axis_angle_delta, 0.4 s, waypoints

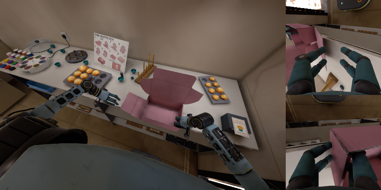R 405 -148 32, 18 25 -95, 0 97 26, 2, tips 19 -9 129, 19 9 127, -19 10 130, -19 -8 129. L 402 325 85, 16 -64 -75, 2 76 -65, 34, tips 19 25 131, 19 -25 131, -19 -25 131, -19 26 131. Base. Head 18 55. Camera 120 23 692, 55 18 -82, 31 -95 0

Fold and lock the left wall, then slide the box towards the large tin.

right position: 0.0 0.1 -0.2; rotation: 0.55 0.68 0.49 0.3; gripper: 0.0; thumb: 0.0 0.6 -0.2; index: 0.0 -1.4 -0.8; middle: 0.0 -1.1 -0.5; ring: 0.0 1.0 -0.5
left position: -0.1 0.3 -5.0; rotation: 0.92 0.39 0.04 0.2; gripper: 3.5; thumb: 0.0 0.0 0.0; index: 0.0 0.0 0.0; middle: 0.0 0.0 0.0; ring: 0.0 0.0 0.0
base: 0.0 0.0 0.0
